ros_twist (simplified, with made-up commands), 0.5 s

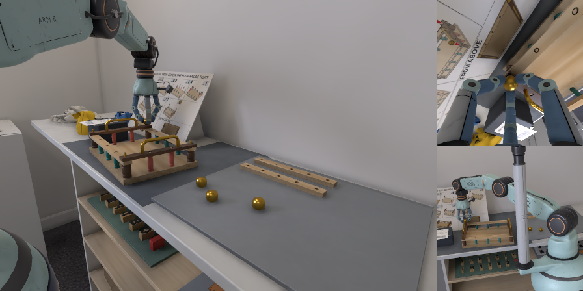R 505 468 95, 0 0 -100, -100 -8 0, 22, tips 0 -18 146, 17 9 146, -16 10 146. Base. Camera 33 -362 284, 69 66 -30, 70 -71 3

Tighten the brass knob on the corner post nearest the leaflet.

twist: {linear: {x: 0.000, y: -0.001, z: -0.001}, angular: {x: 0.02, y: 0.01, z: -2.08}}
gripper: {position: 0.007}
thumb: {thumb_x: 0.000, thumb_y: 0.000, thumb_z: 0.000}
index: {index_x: 0.000, index_y: 0.000, index_z: 0.000}
middle: {middle_x: 0.000, middle_y: 0.000, middle_z: 0.000}
cmd_vel: {linear: {x: 0.000, y: 0.000}, angular: {z: 0.000}}
